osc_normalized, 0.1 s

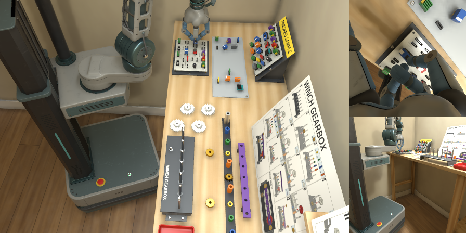R 505 86 861, 0 0 -100, -35 -94 0, 84, tips 0 -126 136, 11 0 153, 0 -23 109, -11 0 153. Base. Camera 114 -912 1725, 17 57 -81, 96 -29 -1

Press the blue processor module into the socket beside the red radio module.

[0.000, 0.000, 0.000, 0.000, 0.000, 0.000, -0.05, 0.000, 0.000, 0.000, -0.046, 0.000, -0.039, 0.000, 0.000, 0.000, 0.046, 0.000, -0.040, 0.000, 0.000, 0.000]
